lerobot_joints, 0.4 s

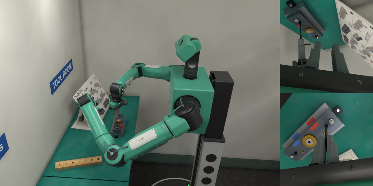R joints 74 42 -84 117 -103 92 -74, 491 -151 147, 0 0 -100, 52 85 0, 4. L joints 59 16 -50 88 -96 84 115, 608 -53 228, -11 -66 -75, 85 -44 27, 22. Torso joints 673. Base. Camera 247 1253 1071, 6 -88 -46, -100 -8 3
{"right_j1.pos": 74.3, "right_j2.pos": 41.7, "right_j3.pos": -83.5, "right_j4.pos": 117.4, "right_j5.pos": -102.6, "right_j6.pos": 91.8, "right_j7.pos": -73.6, "right_grip.pos": 4, "left_j1.pos": 58.5, "left_j2.pos": 16.2, "left_j3.pos": -50.0, "left_j4.pos": 88.1, "left_j5.pos": -96.1, "left_j6.pos": 83.9, "left_j7.pos": 114.9, "left_grip.pos": 20, "t1.pos": 673.5, "forward.pos": 0.0, "left.pos": 0.0, "turn_left.pos": 0.0}

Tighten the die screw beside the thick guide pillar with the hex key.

{"right_j1.pos": 72.2, "right_j2.pos": 41.7, "right_j3.pos": -81.9, "right_j4.pos": 117.4, "right_j5.pos": -103.7, "right_j6.pos": 92.6, "right_j7.pos": -50.1, "right_grip.pos": 0, "left_j1.pos": 58.5, "left_j2.pos": 16.2, "left_j3.pos": -50.0, "left_j4.pos": 88.1, "left_j5.pos": -96.1, "left_j6.pos": 83.9, "left_j7.pos": 114.9, "left_grip.pos": 20, "t1.pos": 673.4, "forward.pos": 0.0, "left.pos": 0.0, "turn_left.pos": 0.0}
